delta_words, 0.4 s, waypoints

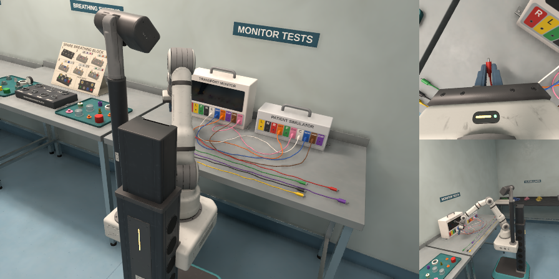R -154 640 1505, -9 91 41, 98 0 21, 11. Base. Camera 1557, 3 47 88, 100 -7 0

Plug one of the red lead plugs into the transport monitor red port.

R right 52 down 17 away 67 cw 25 close 11 B500500500
